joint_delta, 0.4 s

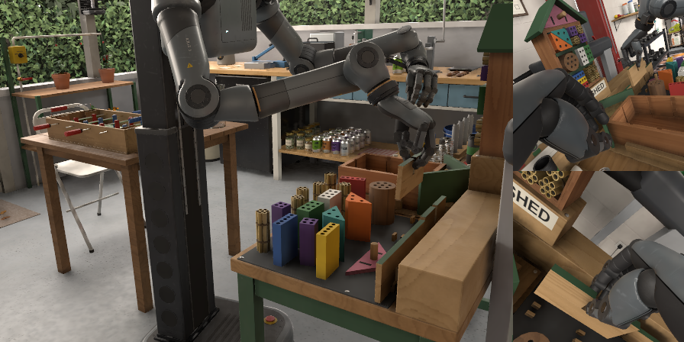R joints 17 25 -23 99 5 -75 44, 615 -226 160, 1 1 -100, 97 -23 1, 3, tips 17 38 124, 24 58 125, 6 58 125, -13 41 58. L joints 18 33 0 89 93 -78 -44, 570 203 210, -7 -53 -85, -52 74 -42, 10, tips 17 -34 123, 25 -60 124, 6 -60 125, -14 -60 121. Torso joints 785. Base. Camera 702 -1224 441, -38 88 -29, 92 39 -3

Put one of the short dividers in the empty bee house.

R556437424502449401559497t501510497i500495498m500495498r500501499 L500500500501500500501499t500500500i500500501m500499500r500500500 B500500500
